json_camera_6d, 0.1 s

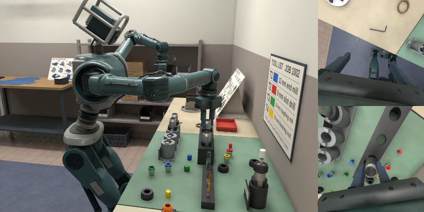R 209 76 1102, 0 96 27, 87 -13 47, 32. L 18 -135 1511, 0 96 27, 3 27 -96, 110. Base. Camera 512, 0 -96 -27
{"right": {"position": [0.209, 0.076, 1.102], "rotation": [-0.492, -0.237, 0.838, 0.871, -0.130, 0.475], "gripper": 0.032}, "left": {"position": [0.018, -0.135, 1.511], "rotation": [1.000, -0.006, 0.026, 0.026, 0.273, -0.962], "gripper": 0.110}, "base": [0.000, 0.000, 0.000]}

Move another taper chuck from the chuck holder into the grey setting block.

{"right": {"position": [0.206, 0.033, 1.091], "rotation": [-0.473, -0.242, 0.847, 0.881, -0.128, 0.455], "gripper": 0.000}, "left": {"position": [0.017, -0.136, 1.512], "rotation": [1.000, -0.007, 0.025, 0.026, 0.273, -0.962], "gripper": 0.110}, "base": [0.000, 0.000, 0.000]}
